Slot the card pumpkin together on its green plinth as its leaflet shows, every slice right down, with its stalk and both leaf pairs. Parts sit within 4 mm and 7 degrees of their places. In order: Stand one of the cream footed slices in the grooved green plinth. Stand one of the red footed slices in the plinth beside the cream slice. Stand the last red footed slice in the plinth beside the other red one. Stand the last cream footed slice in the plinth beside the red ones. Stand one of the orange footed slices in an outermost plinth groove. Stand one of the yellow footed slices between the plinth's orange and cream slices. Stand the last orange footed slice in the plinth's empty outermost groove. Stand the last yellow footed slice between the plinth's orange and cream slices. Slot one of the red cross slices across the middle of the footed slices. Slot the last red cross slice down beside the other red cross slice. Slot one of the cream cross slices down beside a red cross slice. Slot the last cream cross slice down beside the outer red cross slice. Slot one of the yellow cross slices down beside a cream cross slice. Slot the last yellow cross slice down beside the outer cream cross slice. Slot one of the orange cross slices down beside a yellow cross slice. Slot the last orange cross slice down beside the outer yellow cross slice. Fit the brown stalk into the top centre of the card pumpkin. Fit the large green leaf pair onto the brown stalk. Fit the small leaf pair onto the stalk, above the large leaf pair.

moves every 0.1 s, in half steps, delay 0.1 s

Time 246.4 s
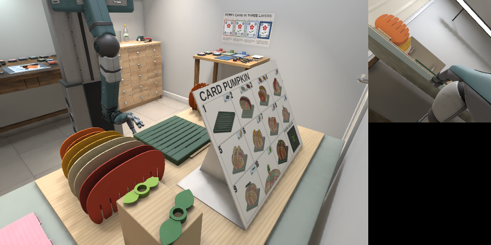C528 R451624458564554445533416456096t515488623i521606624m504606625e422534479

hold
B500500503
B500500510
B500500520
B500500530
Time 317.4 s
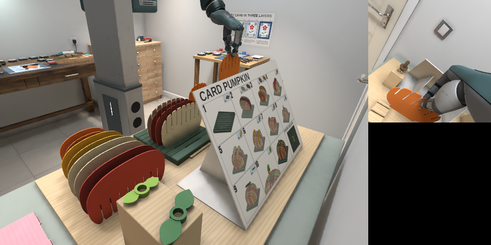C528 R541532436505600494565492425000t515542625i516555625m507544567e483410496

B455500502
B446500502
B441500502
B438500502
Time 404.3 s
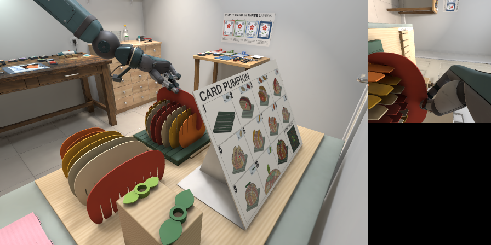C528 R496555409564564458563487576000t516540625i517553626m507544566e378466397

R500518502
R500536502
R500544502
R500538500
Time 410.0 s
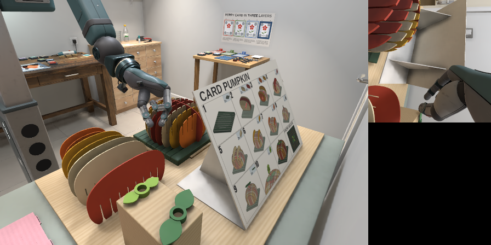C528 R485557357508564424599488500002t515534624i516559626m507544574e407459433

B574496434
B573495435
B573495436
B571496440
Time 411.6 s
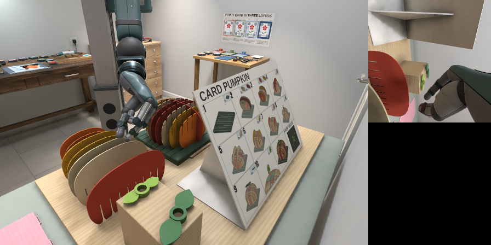C528 R470558344460564434579488440002t515534624i516559626m507544574e455459452

B526499481
B521499484
R500500500 B516499487
B510499492
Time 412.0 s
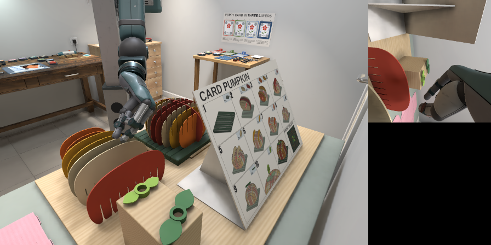C528 R469558343456564437575488435002t515534624i516559626m507544574e462459451

B505499495
hold
hold
hold
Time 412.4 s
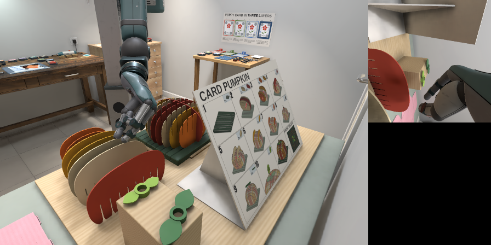C528 R470558343456564437575488435002t515534624i516559626m507544574e463459452

R507512491502500500500 B500500500
R515526482504498501500
R517542482506498501500
R514550486
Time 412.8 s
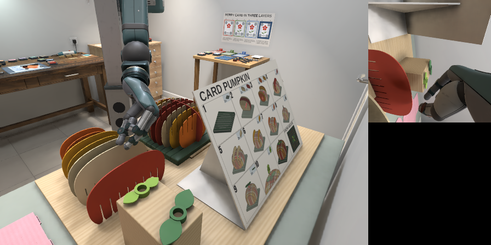C528 R472563340456566439575490435002t515534624i516559626m507544574e464467452

R509546493
R504536499500500500500
R502520500
hold
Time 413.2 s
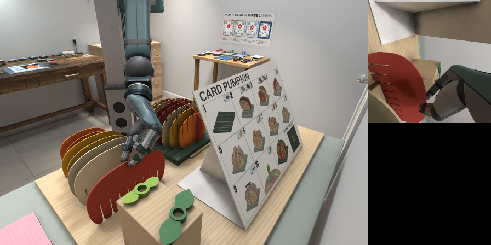C528 R473571339456566439575490435002t515534624i516559626m507544574e464478454

R502500500
Rt500504500i501493499
hold
Rt500504500i501494500
Rt500504500i500496500
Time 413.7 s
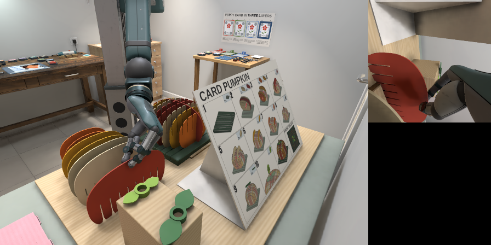C528 R473571339456566439576490435000t515537624i516554625m507544574e464478454

Rt500504500
Rt500501500
Rt500504498i501493498m500500498
Rm500500497
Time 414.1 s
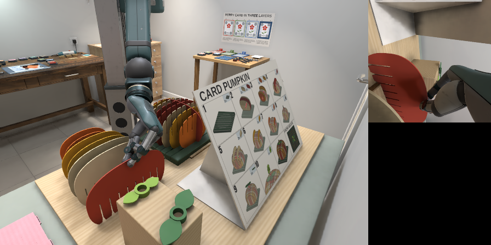C528 R473571339456566439576490435000t515538625i516553626m507544574e464478454

Rt500507498i501493498m500500497
R500496500t501507498i501495498m500500497
R500482500m500500497
R500466500m500500497
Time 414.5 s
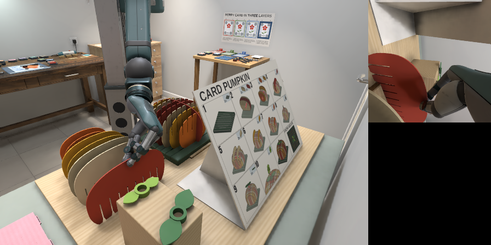C528 R473571339456566439576490435000t515538624i517551626m507544571e464478454

R500452500
R500440500
R500422500
R500406500
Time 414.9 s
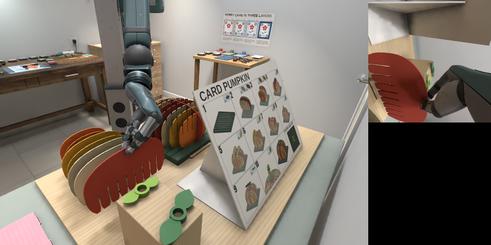C528 R473561339456566439576490435000t515539624i517552625m507544568e464466452

R498398500
R495400505
R488420527500502498500
R481444548498504498500
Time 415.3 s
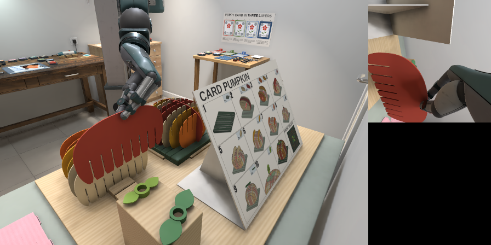C528 R473540340456566439576490435000t515539624i517552625m507544568e464445452

R481472554498504498500
R484492544
R489500525500502500500
hold
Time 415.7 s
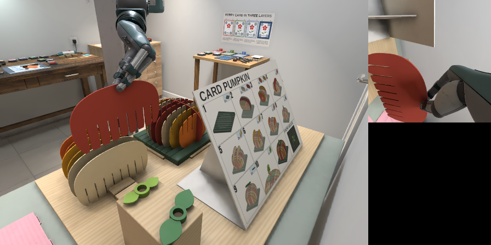C528 R470533350456566439574488434000t515539624i517552625m507544568e463431456

hold
hold
hold
B498500502
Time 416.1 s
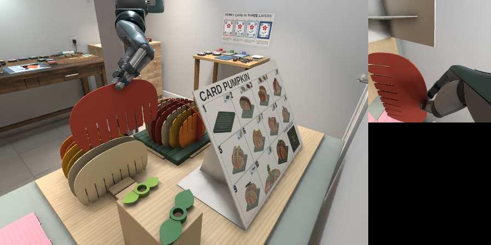C528 R469533351456566439574488434000t515539624i517552625m507544568e463430456

B493500506
B488500510
B483500514
B478500518
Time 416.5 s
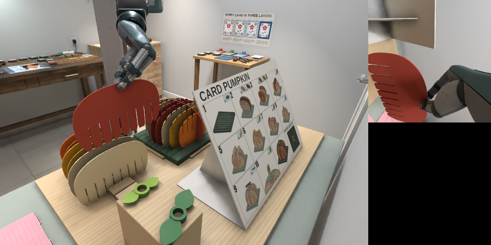C528 R470533351457566438575488435000t515539624i517552625m507544568e462430456

B473500522
R500500500 B468499525
R500500500 B464499530
B460499533
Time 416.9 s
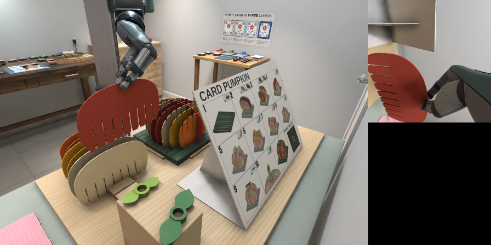C528 R472533352462566435580488441000t515539624i517552625m507544568e454430456

B456499537
B451498541
R500500500 B448498545
B444498547
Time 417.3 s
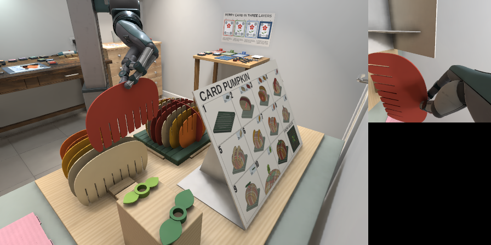C528 R473533354470566431586488451000t515539624i517552625m507544568e443430454

R500500500500500500500 B441497550
R500500500 B438497554
B435497556
R500500500 B433496557
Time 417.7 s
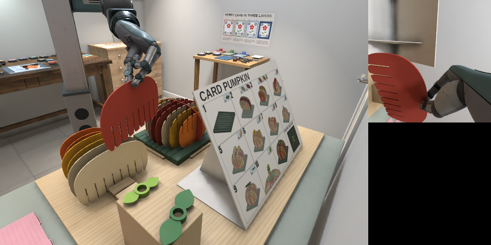C528 R475533356480566427592488463000t515539624i517552625m507544568e433430452

B431496560
B429496560
B427496561
B426495563
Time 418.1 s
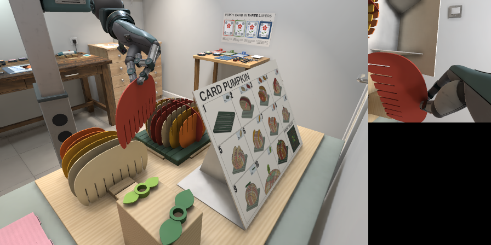C528 R477533359493566425597488481000t515539624i517552625m507544568e419430446

B426495564
B426495562
B425495562
B425495563
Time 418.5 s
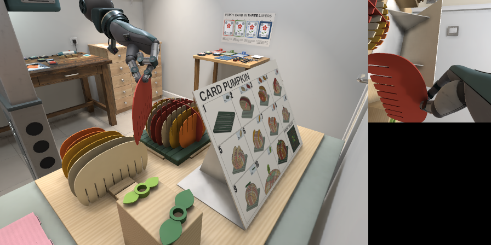C528 R479533363508566425599488500000t515539624i517552625m507544568e405430437

B425495562
B427496561
B428496560
B430496560
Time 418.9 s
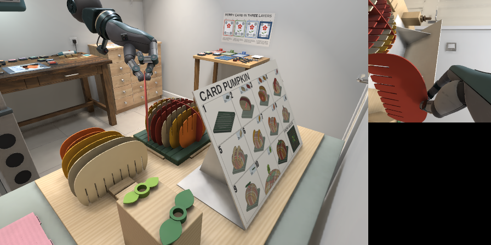C528 R479533367522566428597488519000t515539624i517552625m507544568e392430425

B432496558
B434496556
B436496553
B439496551
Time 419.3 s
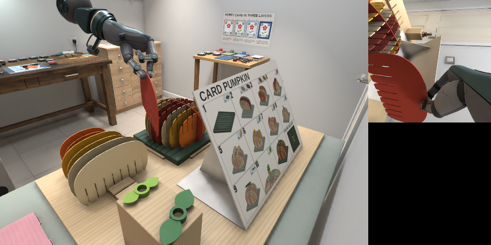C528 R480533371535566433592488536000t515539624i517552625m507544568e383430412

B443497547
B446497543
B449498540
R500500500 B453498537
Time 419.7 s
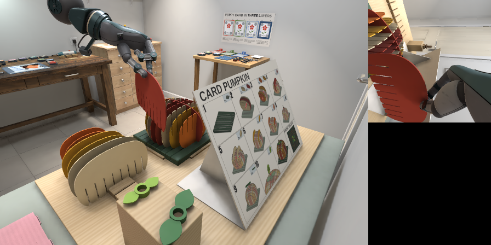C528 R479533374545566440586488550000t515539624i517552625m507544568e378430400

B457498534
B461498531
B465499526
B470499521
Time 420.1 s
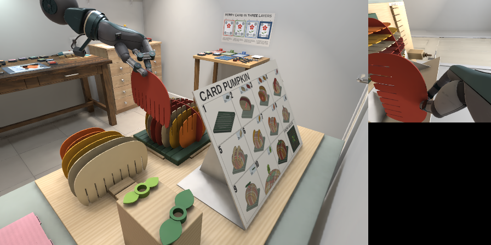C528 R479533377552566445579488560000t515539624i517552625m507544568e375430391

R500500500 B475499518
R500500500 B480500514
B485500510
B490500507
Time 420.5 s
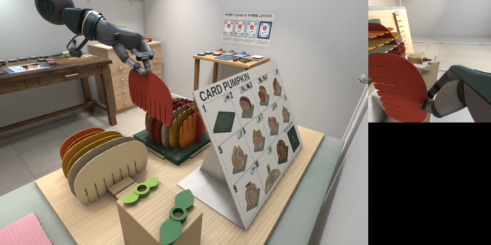C528 R478533377555566449575488565000t515539624i517552625m507544568e373430385

B495500505
hold
hold
hold
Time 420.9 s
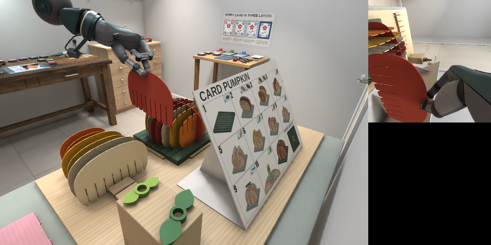C528 R478533376555566449575488565000t515539624i517552625m507544568e373430383

hold
hold
hold
hold
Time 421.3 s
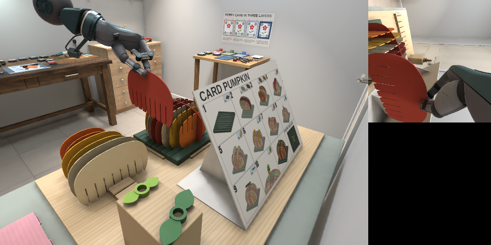C528 R478533377556566449574488566000t515539624i517552625m507544568e373430383

hold
hold
R510502517500498500500
R520504535500494500500
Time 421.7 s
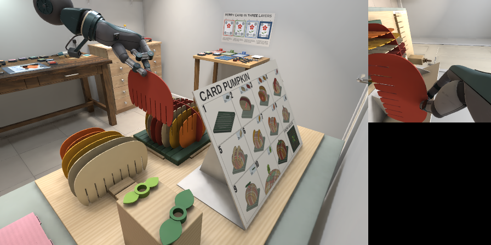C528 R478533377556566449574488566000t515539624i517552625m507544568e373430383

R526504548500494498500
R529504554502492498500
R529504556502492498500
R531504557500492498500
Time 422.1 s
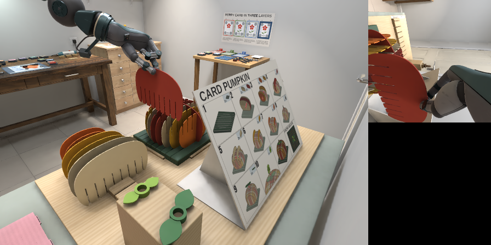C528 R484534388559566453571487570000t515539624i517552625m507544568e375436388

R531506557500492498500
R529504556500492498500
R526504550502494500500
R520504543502494500500
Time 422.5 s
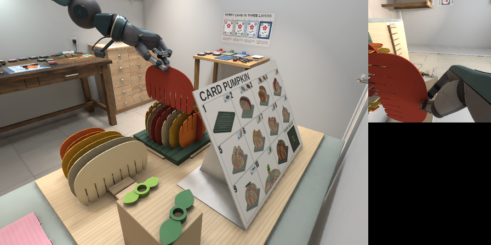C528 R490535398562565456567486573000t515539624i517552625m507544568e376441392

R511500526
R503500510
hold
hold
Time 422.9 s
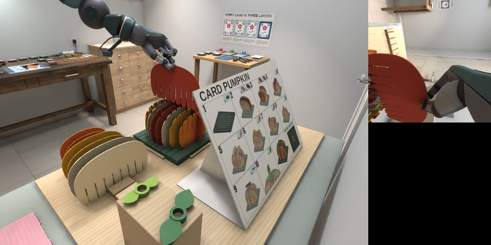C528 R493535404562566458565486574000t515539624i517552625m507544568e376445394

R500508502500500498500
R502520502
R502538500
R500550500
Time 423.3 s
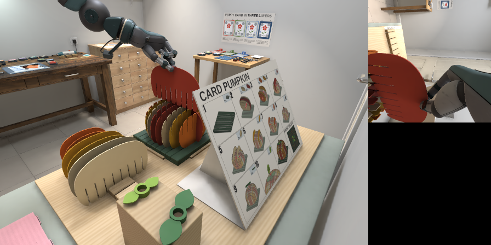C528 R493537404563565458565485574000t515539624i517552625m507544568e376447394

R498556500
R498556500
R498552500
R498544500
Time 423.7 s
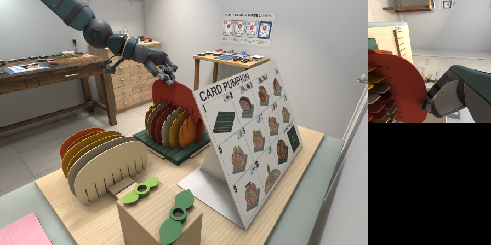C528 R493551404563566458565485574000t515539624i517552625m507544568e377461394

R500526502
hold
hold
hold
